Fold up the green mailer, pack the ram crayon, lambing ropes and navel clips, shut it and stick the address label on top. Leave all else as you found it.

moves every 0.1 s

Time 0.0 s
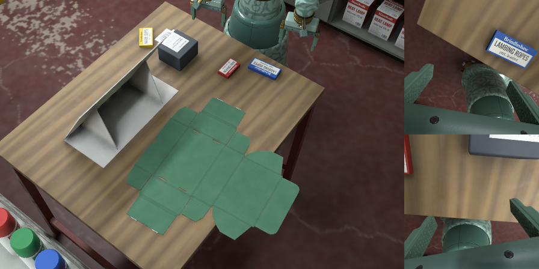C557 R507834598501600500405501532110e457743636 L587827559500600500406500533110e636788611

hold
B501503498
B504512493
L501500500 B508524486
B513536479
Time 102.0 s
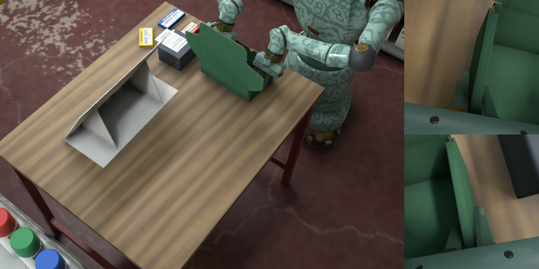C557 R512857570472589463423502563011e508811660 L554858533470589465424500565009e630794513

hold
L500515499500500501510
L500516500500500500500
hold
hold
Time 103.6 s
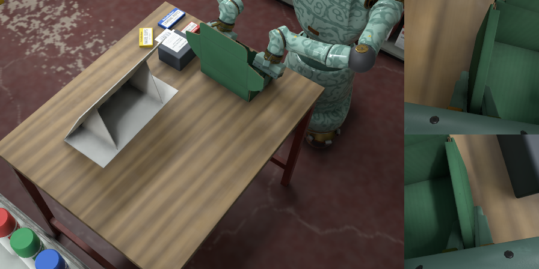C557 R512857570471589464423501564009e508811660 L554859533472590468424499565011e630794513

R501513500
R501517500
hold
hold
hold
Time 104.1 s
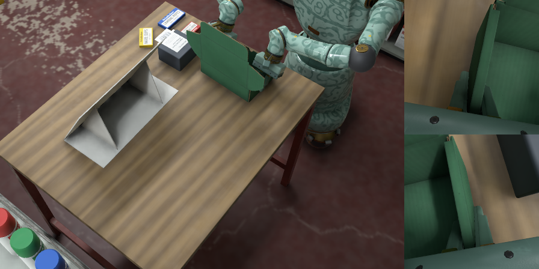C557 R512858570471589464423501564010e509812660 L554859533472590468424499565011e630794514

hold
hold
hold
R501515499499499500521 L499513498496500502519
hold
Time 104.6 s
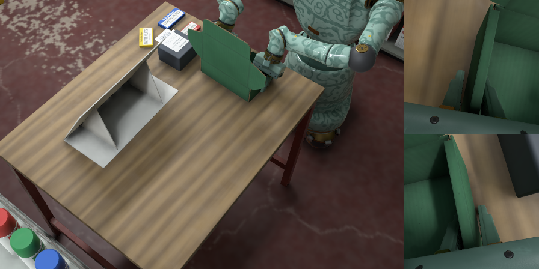C557 R512858570472589465423501564031e509812659 L554859533471590467424500565030e630794513

hold
hold
R500507501 L501507500498500501500
R501494503498500502500 L503495503499500500500
R501488504498501503500 L503489504499500501500
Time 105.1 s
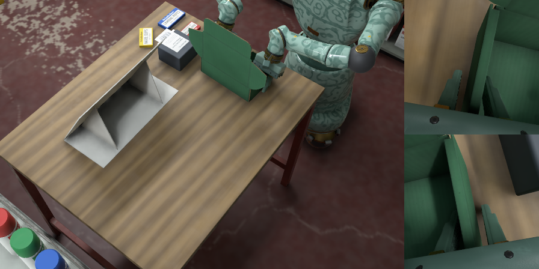C557 R512857571473590465423502564031e508811660 L555857534473591469424500565030e630794513

R501489502
L501496501
hold
L500501500500500500500
hold
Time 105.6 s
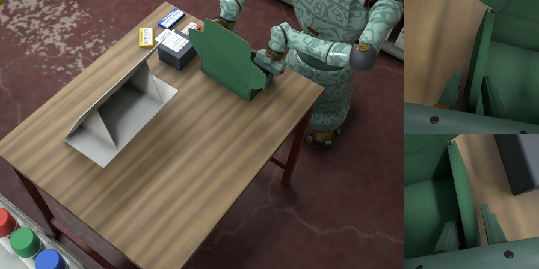C557 R513855572471589464423501564031e508810661 L555856534471590468424499565030e630792513

hold
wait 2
R501500501
L500501501
hold
hold
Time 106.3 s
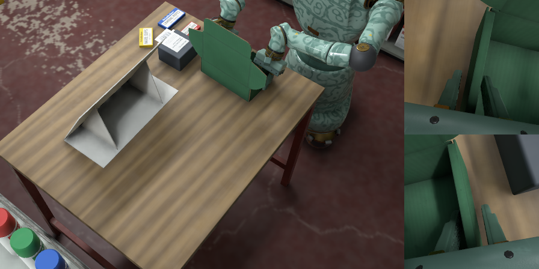C557 R513855572471589464423501564031e508810661 L555856534471590468424499565030e630792513

hold
R501498500 L501498500
R501492500e502494501 L501492501e501491502
R501484500e505487502 L501484501e503484505
R501478501e507482503 L501477501499500501500e505480507
R501474502e507479503 L501473501e506479507
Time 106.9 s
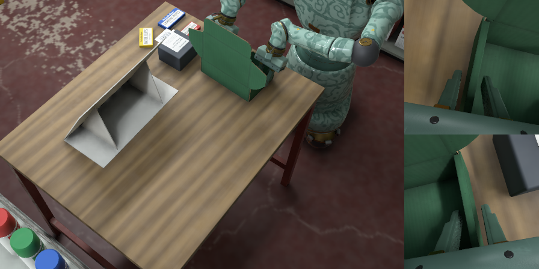C557 R513848572471589464423501564031e510805661 L555849535471590467424499565030e632786515

R501475501500500500500e507479503 L501475501e505479507
R500476500e507479502 L500476500e505480507
R501478500e507480502 L500478500e504481507
R501479500e507480502 L501479500e504482507
R500480500e507480502 L501480500e504482507
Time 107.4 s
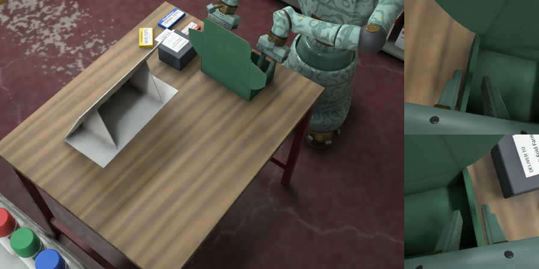C557 R513835572471589464423501564031e513793662 L555836535471590467424499565030e634775518

R500480501e507480502 L501480501e504482507
R500479501e507480502 L500479500e504481507
R500479500e507480501 L500479500e503482507
R501479500e507481501 L500479500e503483506
R501481500e507483501 L500482500e503486506
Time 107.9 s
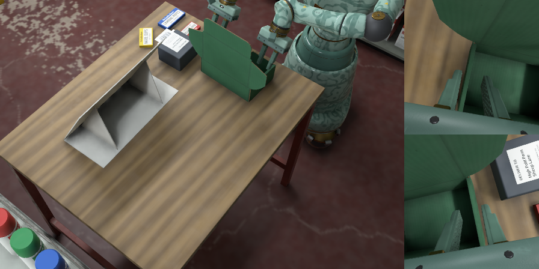C557 R513824572471588464423501564031e517783663 L555826535471590467424499565030e636765522

R500487500e507486501 L500487500500500499500e503489506
Re506492500 L500493500e502496504
L500498500
hold
hold
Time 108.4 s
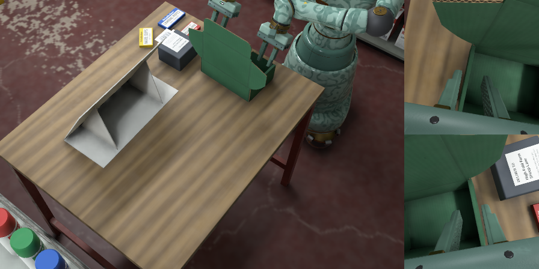C557 R513822571471589464423501564031e519779663 L555823534472590467424500565030e637763524

R500498501500500500500
R501498501500500500540 L501499501501500500530
R503503516504501496540 L510499496502505499500
R506511539510502491536 L525499488504513498500
R508516556515503487500 L536498482505519497500
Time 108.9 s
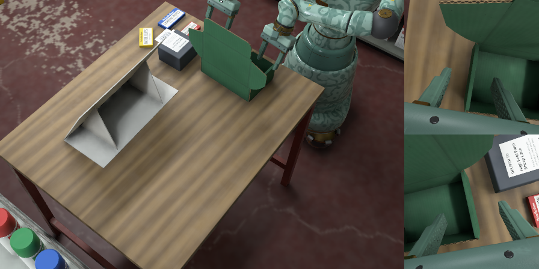C557 R514824579476592470424502565078e518778667 L559822532470591472430499571060e643764521

R509517561516504486500 L538498481505521496500
R509517562516504485500 L537499481505520496500
R509517562516504485500 L537499482506520496500
R509516562517504485500 L538499481506520496500
R510515562517504485500 L539498481505520496500
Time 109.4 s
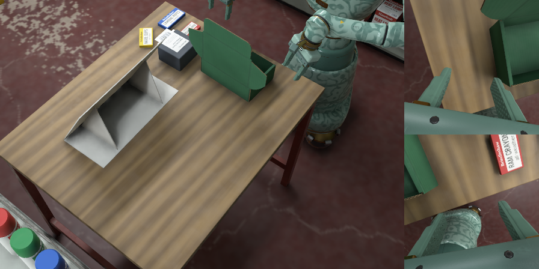C557 R518833610500600498429501571078e517776684 L579822522470595493461494592060e667766513

R507511546513503489500 L529499486504515497500
R504505522 L513499494502507498500
R501502506502500498500
R500500501
hold
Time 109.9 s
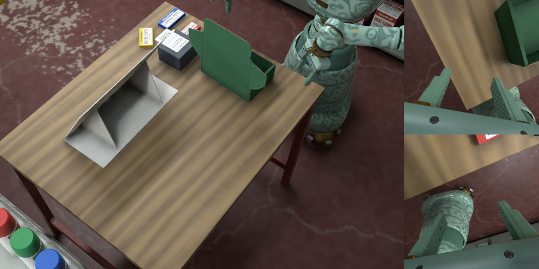C557 R520836622510599509431500572078e517775689 L587822518473596500473492596060e674766513

hold
hold
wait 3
B500499501
B503493505
R500499501 B509482512
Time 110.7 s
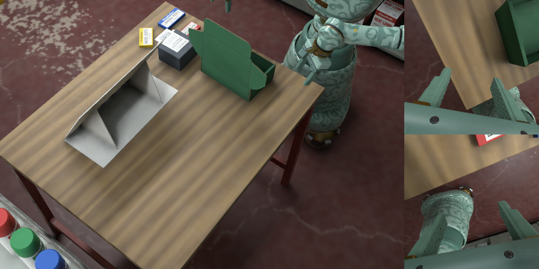C557 R519835622510599509430500571078e516775689 L587822518472596500472492596060e674766514

L499499501 B515470520
B520460527
B522455531
B523454532
B521458529
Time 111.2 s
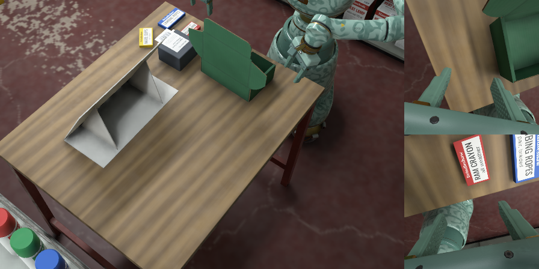C557 R498836616509599510423500564078e491775683 L577821521473596497463492592060e665766524

B518464525
B514473519
B508485511
hold
R503498500
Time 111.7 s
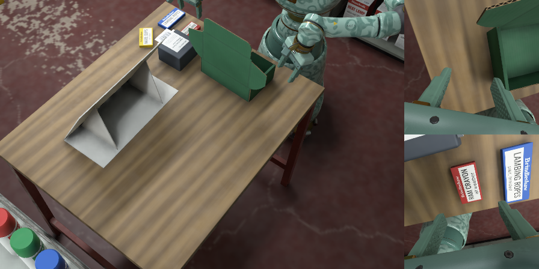C557 R490836613509599511420500560078e477775679 L573822521473596496458492591060e660766529

L502499500
hold
hold
hold
hold
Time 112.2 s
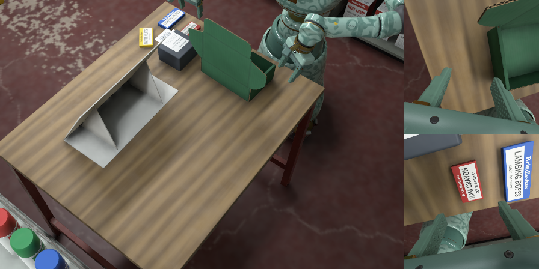C557 R490835613508599511420500560078e477775679 L573821521473596496458492591060e660766529

hold
hold
R498519497496500503497
R496538494493499506500
R496545494492499506500
R496541495494499505500
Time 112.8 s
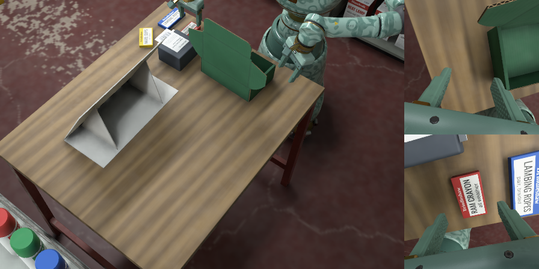C557 R489848611503600504420500560075e479781680 L573821521473596496458492591060e660766529

R498535498496500503500
R500528499
R501517500
R500506500
hold
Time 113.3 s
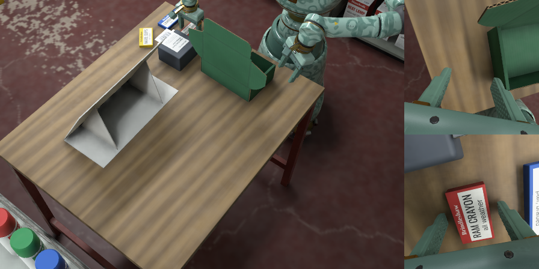C557 R488860610500600500420500560075e481787680 L573821521473596496458492591060e660766529

hold
R500500501500499500471
hold
R500499501500500500500
R501499500
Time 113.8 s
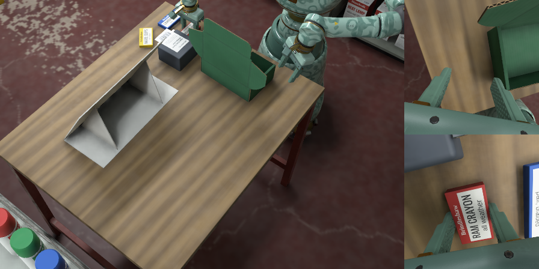C557 R488860610500600500420500559050e481787680 L573821521473596496458492591060e660766529

hold
R500499500500500500496
hold
hold
hold
R501477500 L520497494
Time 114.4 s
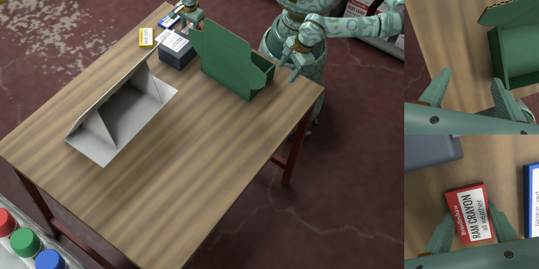C557 R488859610500600500420500560050e481787680 L573821521473596496458492591060e660766529

R501454499 L540495488
R505442494 L551493486
R512447488500501500500 L546494488
R522462474 L528496492
R532478461500501500500 L510499497
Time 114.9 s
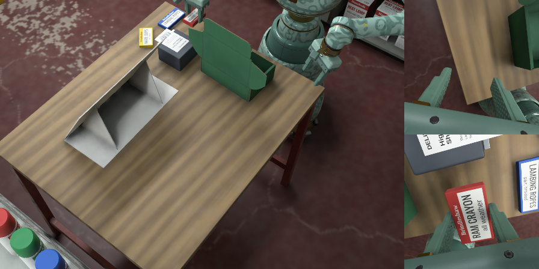C557 R495835603500600500420500560050e478777675 L593819515473596496458492591060e679764534

R539490454500501500500
R541496452500502500500
R542498453
R542499453499501500500
R542499452499501500500
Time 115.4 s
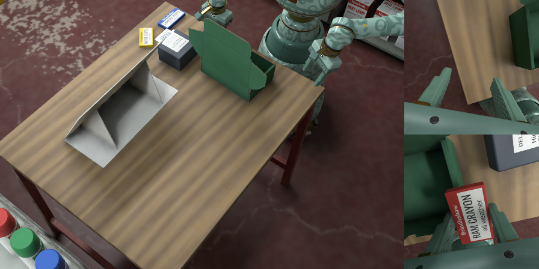C557 R516834578500600501422500562050e486777646 L593819515473596496458492591060e679764534

R542500453499502500500
R542499453
R541499452499502500500
R541500453
R538504456498501501500
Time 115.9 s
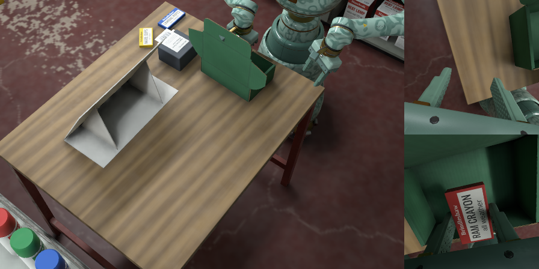C557 R538834553500600502424499565050e506776620 L593819515473596496458492591060e679764534

R526520470498501501500
R513537485
R504546496
R500545500
R499537501
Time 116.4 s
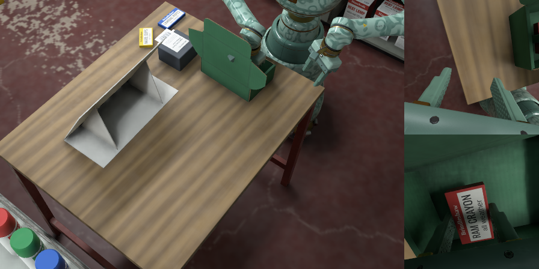C557 R544854547500600501424499565050e521785614 L593819515473596496458492591060e679764534

R499527501
R499515501
R500505501
hold
hold
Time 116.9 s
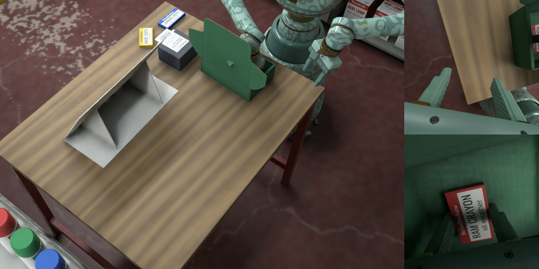C557 R544859547500600500424500565050e523789615 L593819515473596496458492591060e679764534

R500500500500500500513
hold
R500499501
hold
hold
